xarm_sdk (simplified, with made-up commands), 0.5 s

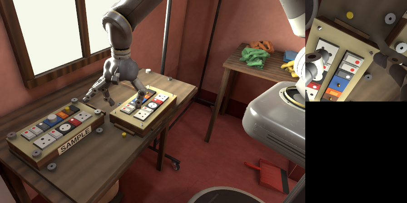R 518 318 137, -1 -1 -100, 75 66 -1, 73, tips 0 -57 176, 30 124 157, 0 39 178, -30 125 157. Camera 4 662 566, 59 -57 -57, -66 -75 7
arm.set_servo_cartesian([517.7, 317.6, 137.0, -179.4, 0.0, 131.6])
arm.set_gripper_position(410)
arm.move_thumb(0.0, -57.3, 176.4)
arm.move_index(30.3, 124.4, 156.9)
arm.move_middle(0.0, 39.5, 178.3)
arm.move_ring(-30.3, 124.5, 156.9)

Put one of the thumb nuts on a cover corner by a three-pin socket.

arm.set_servo_cartesian([507.7, 399.5, 136.4, -179.8, 0.0, 148.0])
arm.set_gripper_position(237)
arm.move_thumb(0.0, -37.4, 176.4)
arm.move_index(30.3, 124.7, 157.5)
arm.move_middle(0.0, 27.4, 178.3)
arm.move_ring(-30.3, 124.6, 156.8)
